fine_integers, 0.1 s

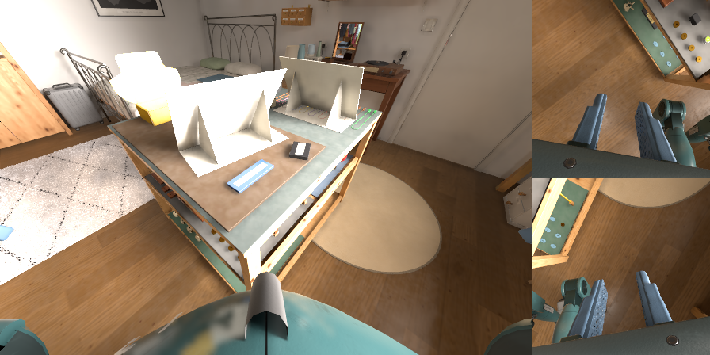R 258 -437 159, 27 0 -96, -1 -100 0, 33. L 261 440 160, 27 1 -96, 0 -100 -1, 33. Base. Head 0 42. Camera 113 0 409, 74 0 -67, 0 -100 0
25816,-43684,15869,31105,-89,4333,3320,26114,44007,16013,-31032,62,-4347,3300,0,0,0,8,7316

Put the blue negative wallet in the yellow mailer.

25835,-43689,15857,31107,-88,4331,3320,26130,44002,16008,-31031,60,-4340,3300,259,-656,147,9,7315
